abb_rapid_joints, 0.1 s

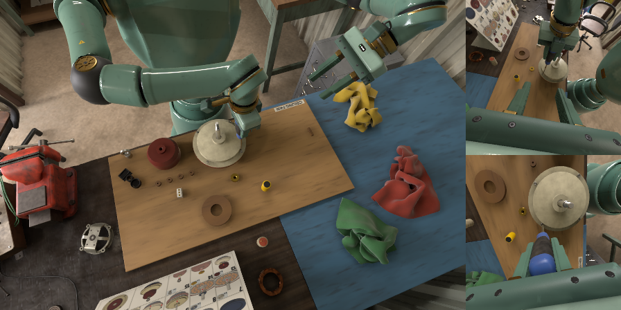R joints 104 2 -91 80 129 -109 19, 480 52 226, 0 1 -100, -100 -7 -1, 29. L joints 85 57 -51 92 156 -109 -15, 501 237 360, -1 -71 -70, -100 1 0, 45. Torso joints 291. Base. Camera 770 -78 801, -36 13 -93, 34 94 0
T_ROB_R: MoveAbsJ [103.6,2.2,-91.1,80.1,129.1,-108.7,18.9], vmax, fine, tool0;
T_ROB_R: g_MoveTo 28.8;
T_ROB_L: MoveAbsJ [84.7,57.1,-51.1,92.1,155.7,-109.5,-15.4], vmax, fine, tool0;
T_ROB_L: g_MoveTo 45.3;
Set_torso [291.0];
Set_base [0.0,0.0,0.0];

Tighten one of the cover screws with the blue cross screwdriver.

T_ROB_R: MoveAbsJ [99.3,2.4,-85.7,80.2,127.2,-115.0,-7.6], vmax, fine, tool0;
T_ROB_R: g_MoveTo 18.9;
